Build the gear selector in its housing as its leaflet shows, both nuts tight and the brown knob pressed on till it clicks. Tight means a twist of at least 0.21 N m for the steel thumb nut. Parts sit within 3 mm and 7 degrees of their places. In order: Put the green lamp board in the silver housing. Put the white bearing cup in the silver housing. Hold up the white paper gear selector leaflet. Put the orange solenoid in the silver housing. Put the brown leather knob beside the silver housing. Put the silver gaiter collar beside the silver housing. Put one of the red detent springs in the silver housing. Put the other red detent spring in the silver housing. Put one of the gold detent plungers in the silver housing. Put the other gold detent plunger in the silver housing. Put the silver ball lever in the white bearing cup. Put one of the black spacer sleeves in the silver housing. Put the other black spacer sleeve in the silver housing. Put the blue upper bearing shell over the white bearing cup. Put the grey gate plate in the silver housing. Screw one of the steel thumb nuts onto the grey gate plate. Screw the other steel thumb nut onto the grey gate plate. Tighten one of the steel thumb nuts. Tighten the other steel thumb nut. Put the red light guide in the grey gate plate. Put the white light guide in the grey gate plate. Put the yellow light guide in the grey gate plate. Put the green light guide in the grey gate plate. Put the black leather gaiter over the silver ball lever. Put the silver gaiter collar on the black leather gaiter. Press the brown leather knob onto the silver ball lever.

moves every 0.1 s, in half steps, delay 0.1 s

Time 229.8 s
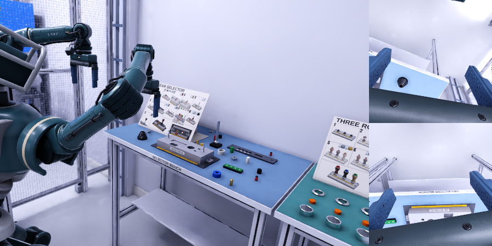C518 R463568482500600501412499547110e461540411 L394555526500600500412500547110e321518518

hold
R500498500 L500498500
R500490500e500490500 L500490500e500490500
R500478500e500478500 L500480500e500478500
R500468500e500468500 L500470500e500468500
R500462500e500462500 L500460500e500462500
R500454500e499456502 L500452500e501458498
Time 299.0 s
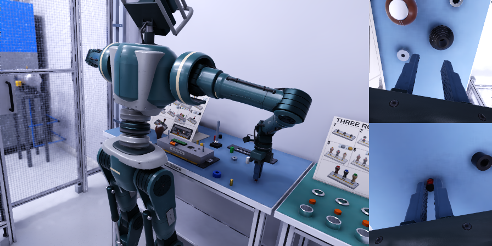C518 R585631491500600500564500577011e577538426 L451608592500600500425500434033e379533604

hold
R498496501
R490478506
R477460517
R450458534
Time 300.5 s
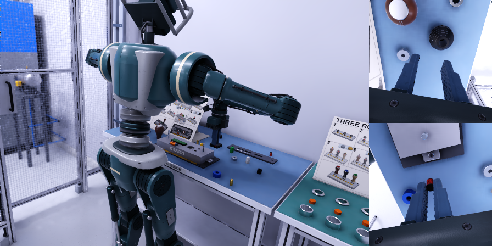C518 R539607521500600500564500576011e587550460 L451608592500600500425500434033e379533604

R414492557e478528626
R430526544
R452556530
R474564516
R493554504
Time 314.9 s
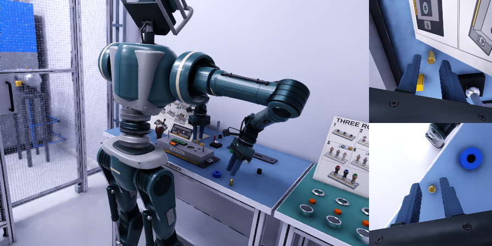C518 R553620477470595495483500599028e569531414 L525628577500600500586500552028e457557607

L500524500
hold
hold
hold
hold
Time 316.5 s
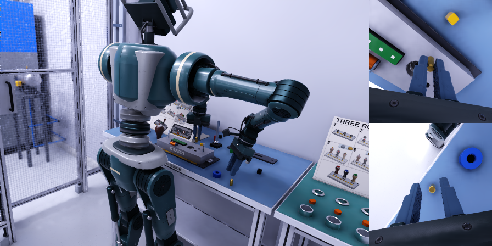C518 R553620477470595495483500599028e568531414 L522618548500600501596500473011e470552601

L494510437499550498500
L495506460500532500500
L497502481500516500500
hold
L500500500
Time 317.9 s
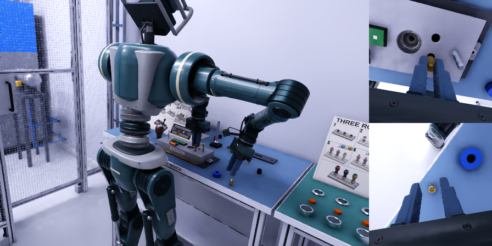C518 R553620477470595495483500599028e568531414 L520620533500600500578500437011e477553594

L499510498
L499510498
L500510500
L502510499
L500510500
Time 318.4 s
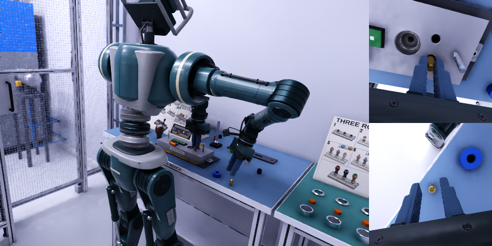C518 R553620477470595495483500599028e568531414 L520622533500600500578500437011e477554593

L500510500
L500508500
hold
hold
hold
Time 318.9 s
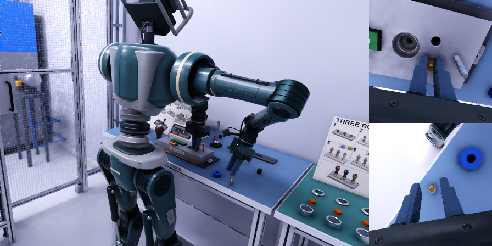C518 R553620477470595495483500599028e568531414 L521624533500600500578500437011e477555593

R507520499
R512538498
R509544498
R503540497
R502524499
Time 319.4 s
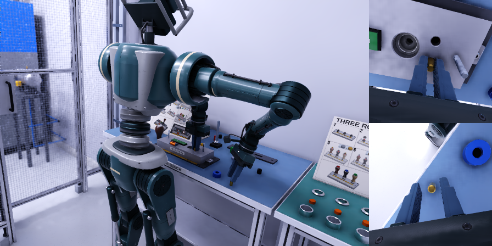C518 R555628477469595495483500599028e571533417 L521624533500600500578500437011e477555593

R500508500
hold
R500500500500500500472 L500500500500500500510
L500500500500500500506
hold
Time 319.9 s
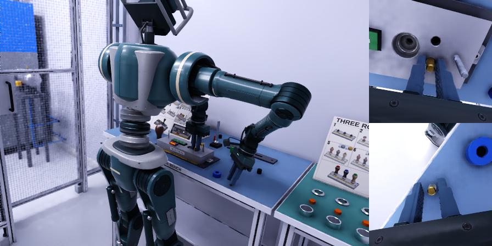C518 R555630476470595495483500599018e572534418 L521624533500600500578500437017e477555593

hold
hold
hold
R498496501 L500496500
R495478510 L500474500
R490462522500498500500 L501448502
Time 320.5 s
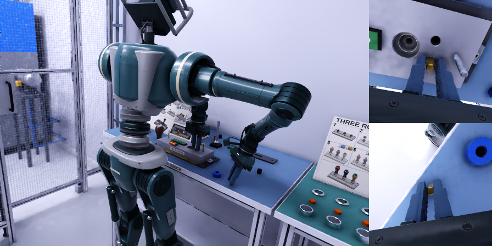C518 R555629477470595495483500599011e572534418 L521623533500600500578500437017e477555593

R476456546500496500500 L504422507
R466460571498494501500 L510410518
R462462582498494501500 L530430545
R460460583500494500500e546516582 L549456574500500500513
R459460582500492500500e545506588 L557472586
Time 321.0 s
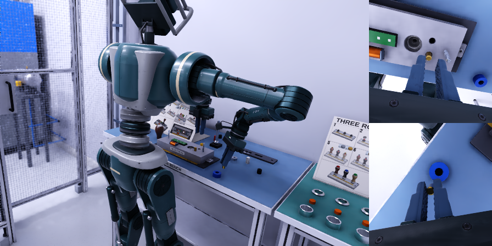C518 R547618493470595493479500598011e578537427 L525604540500600500578500437017e477545597

R460460583500492500500 L561474587
R460460583500494500500 L561476587
R460462583501494502500 L561474587
R459462585501494502500 L558474587
R459466585500494500500 L557476583
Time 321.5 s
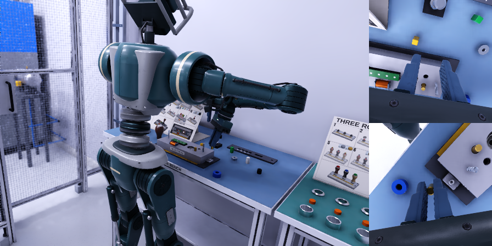C518 R536607516470595491472500596011e588539455 L542597565500600500578500437030e475539600

R457482586500492500500e499500616 L547480568
R459504585500492500500e491506610 L533486548
R467536567e484522584 L517494523
R479562544503498500500e483534554 L505498506
R491564521503498500500
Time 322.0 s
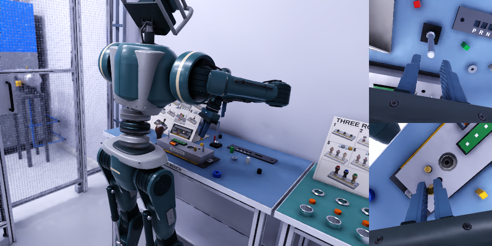C518 R525608538471595489467501594011e587541484 L550593578500600500578500437030e478536597

R498550504
R500528497
hold
hold
R501500502
hold
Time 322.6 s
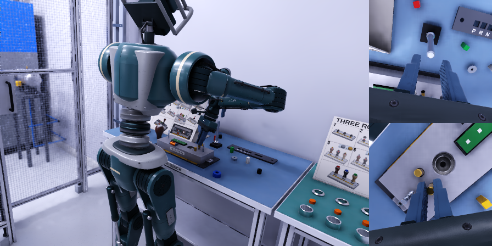C518 R524617539471595489466500594011e585547487 L550593578500600500578500437030e478536597

R500500500
R500504500
R500508500
R500510500
R500510500
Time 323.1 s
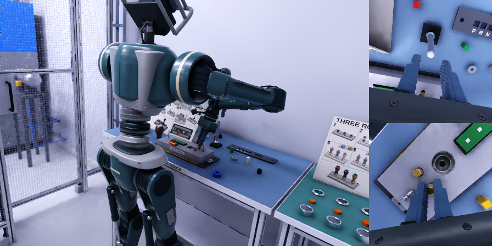C518 R525618539471595489466500594011e585547487 L550593578500600500578500438030e478536597

R499510498
R499510498
R500510500
R500508500
R500504500
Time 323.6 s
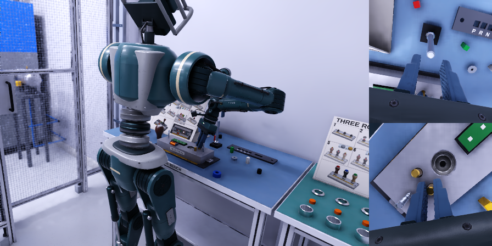C518 R525621539471595489466500594011e585549487 L550593578500600500578500438030e478536597

hold
hold
L501518502
L501538502
L500546500
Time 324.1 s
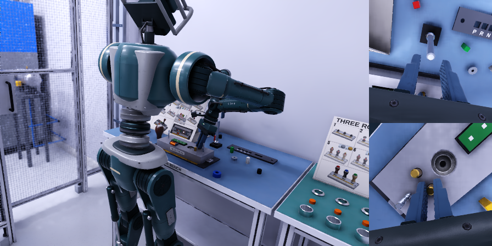C518 R525622539471595489466500594011e585549487 L551596578500600500578500438030e478537597

L500548500
L500544500
L500536500
L500522500
hold
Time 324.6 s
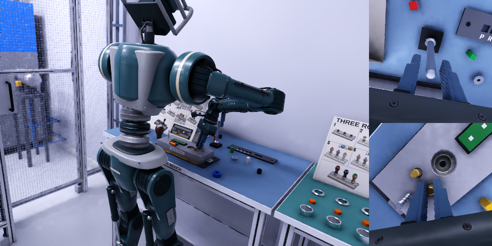C518 R525622539471595489466500594011e585549487 L551607578500600500578500437030e478543596

hold
R500500500500500500510 L500498500500500500470
R500500500500500500506
hold
hold
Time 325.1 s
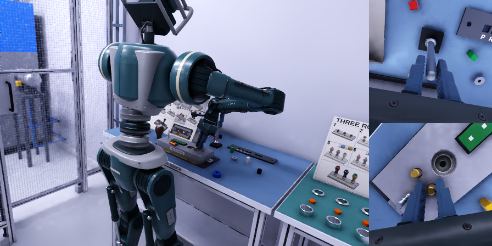C518 R525622539471595489466500594017e585549488 L550607578500600500578500437014e478543596

hold
hold
R500496500
R500478500
R502454499 L500496500
R507432496 L500478500
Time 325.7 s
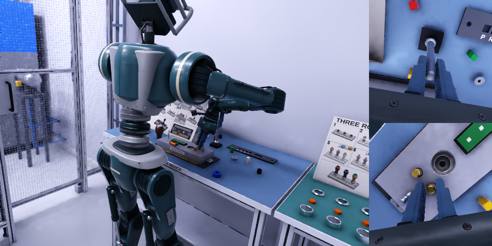C518 R525618539471595490466500594017e585548487 L550607578500600500578500437013e478543596

R519428492500502497500 L497456497
R547464478502504493500 L478448480
R574506464504506492500 L457452458
R589524456504506489500 L443466441
R592526457502506487519e507488421 L436480434
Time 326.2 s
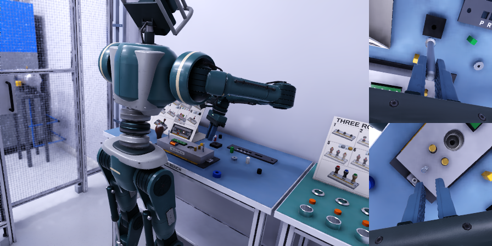C518 R537609533476597493470500595017e588541476 L544596572501600500578500437013e475539600

R592524457502506487500e501488426 L429486432
R593524458502506487500e498490426 L428488430
R592526457502506487500 L431490430
R592524457504506486500 L431492430
R592524457502508487500 L433500433
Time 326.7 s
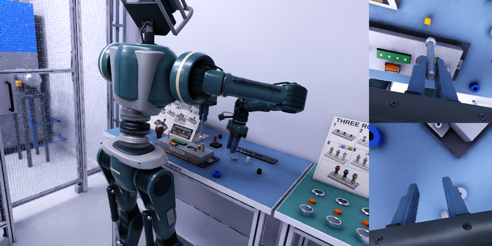C518 R563616521487599497475500597036e588538455 L526593553501600500578500437013e470537604

R592524457502508487500 L440512438
R590524458502506487500 L462528461
R586522459502506487500 L484536484
R568516469502504490500 L496524495
R547512478502502493500
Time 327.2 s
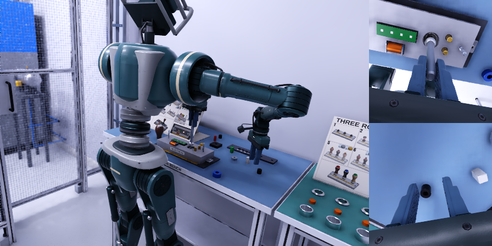C518 R587622509498600500482500598036e585538441 L515599542500600500578500437013e471541603

R525506489
R507502496499502498500
hold
hold
hold
L500502500
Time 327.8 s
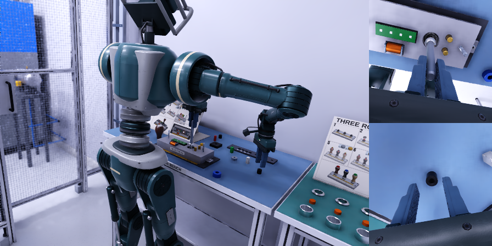C518 R592623507500600500483500599036e584538439 L515599542500600500578500437013e471542603

L501506502
L503510500
L502510499
L499508498
L500508500
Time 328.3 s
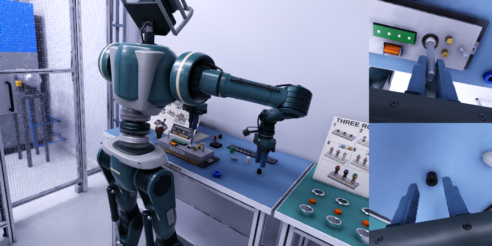C518 R592623507500600500483500599036e584538439 L516601542500600500578500437013e471543603

L500508500
L500508500
L500508500
L500508500
L500508500
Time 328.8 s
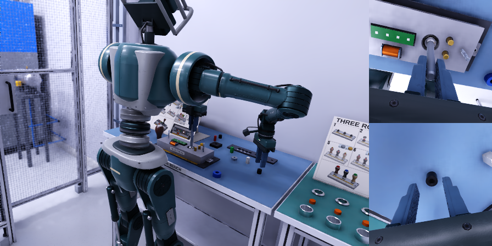C518 R592623507500600500483500599036e584538439 L516604542500600500578500437013e471544602

L500508500
hold
hold
hold
R504518502
R507538502
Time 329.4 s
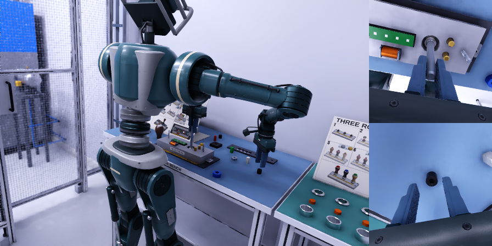C518 R592623507500600500483500599036e584538439 L516605542500600500578500437013e471545602

R504544502e507506520
R503538500e504506515
R500520500e502506509
R499506498
hold
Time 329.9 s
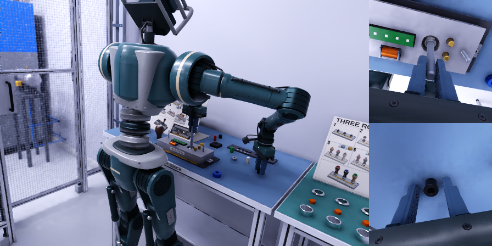C518 R593633508500600500483500599036e585540443 L516605542500600500578500437013e471545602

R500500500500500500464 L500500500500500500510
L500500500500500500506
hold
hold
hold
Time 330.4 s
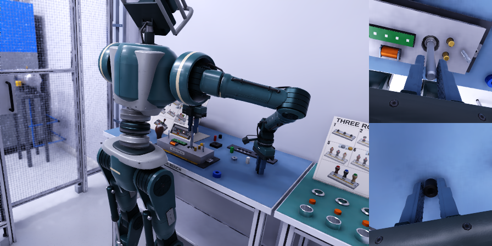C518 R593633508500600500483500599019e585540443 L516605542500600500578500437019e471545602

hold
R498496501 L500496500
R488478505 L500476500
R472460510 L501452502
R443456522 L505430509502498499500
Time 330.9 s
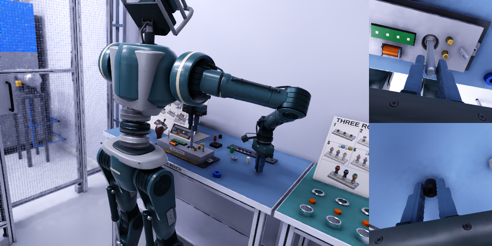C518 R591629508500600500483500599019e585539442 L516601542500600500578500437019e471544602

R415460533 L512422521504496499500
R403464537 L533448551509490495500
R402464536 L553484578512484492517
R402464536 L560502590515480490500
R403464537e515496561 L562506592515480490500
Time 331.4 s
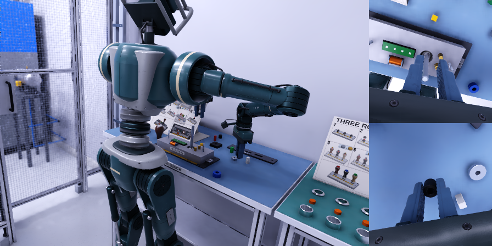C518 R567619517501600500483500599019e587539448 L524589555504600507584500445025e469535604

R402466536 L562506592515480490500
R402466536 L560508593518480490500
R403466534 L559508592518480490500
R408466533 L560508590518480490500e515488490
R427472528 L560506590518480493500
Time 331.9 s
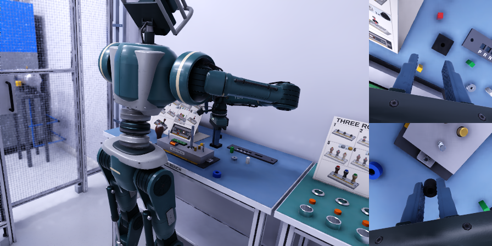C518 R540609527501600500483500599019e589540470 L541591581510597524593500462036e469533605

R447480518 L560508590518480493500
R472490510 L557526586518482493500
L549550574516484494500
L538572557513488497500
L528590542509492498500
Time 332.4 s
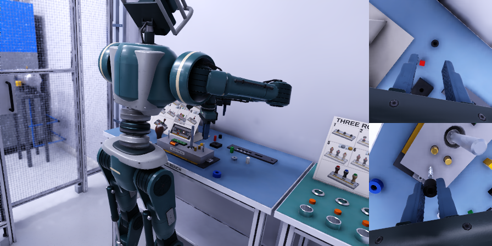C518 R530605531500600500483500599019e587541483 L555599603508591540598500479036e477534598

L523598533507494496500
L523596530507494496500
L518576524506494498500
L513552515504496499500
R499500498 L507528505
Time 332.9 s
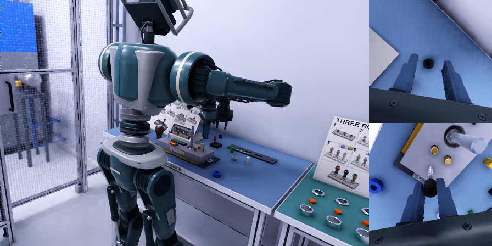C518 R530605531500600500483500599019e587541483 L560621612507589546599500485036e484548588

L503510500
hold
hold
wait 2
R497514500
R494526500
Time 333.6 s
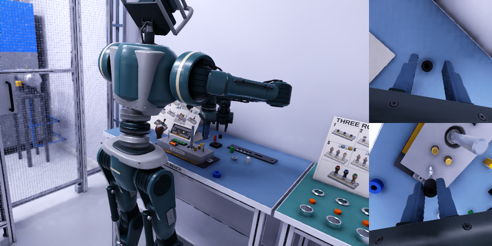C518 R530605531500600500483500599019e587541483 L561624613507588546599500485036e486551585

R496524498
R500520500
R500522500
R500528500
R499540498e497514503
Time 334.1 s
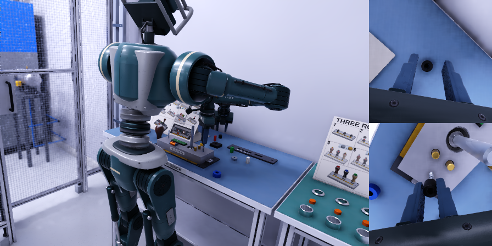C518 R530612531500600500483500599019e587544484 L561624613507588546599500485036e486551585

R499546498
R499538498
R499524498
R499512498
hold
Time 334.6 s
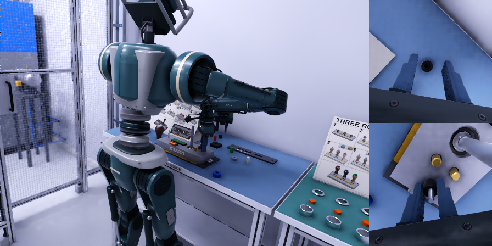C518 R530621531500600500483500599019e586549484 L561624613507588546599500485036e486551585

hold
hold
L497518500
L495538497
L496544498
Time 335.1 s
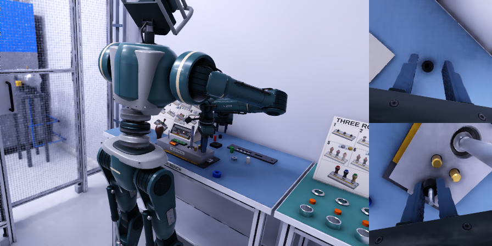C518 R530622531500600500483500599019e586549484 L560626613507588546599500485036e486551584

R499498498500500500510 L499538498500500500464
R499498498500500500506 L500522500
hold
hold
hold
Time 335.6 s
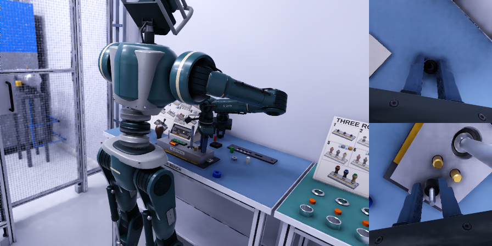C518 R530622531500600500483500599025e586549484 L560633612507588546599500485019e487556580

hold
R500496500 L502496499
R500474500 L504478489
R502448499500500503500 L511458475
R506436482498500510500 L520448449500502500500
R513440463496500517500 L525448427500504500500
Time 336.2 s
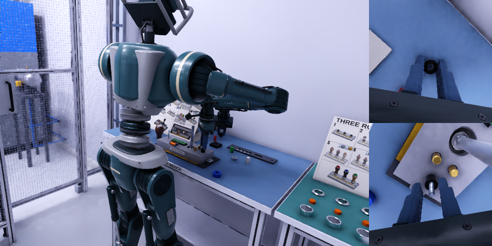C518 R530616531500600500483500599025e586546483 L561628610507588546599500485019e487553582

R516468450497500521500 L505450435500514500500
R518494443495500525500 L478450456500526500500
R518508440495500528527 L459452470500534500500
R521524435495500531500 L445448476498542501500
R523538425493500532500 L433442476500552503500
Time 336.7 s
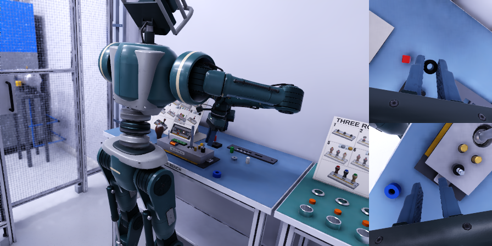C518 R534609517479598497483500598025e589541459 L560614595516588545595499468019e482544591

R525546421494500534500 L421446475501560502500
R526548423494500534500 L413454471500564500500
R522542437495500528500 L406466469498568501500e397460561
R517530455496500519500 L404478466500572503500e394468551
R509514477498500510500e496496493 L402494465498572501500e390478540
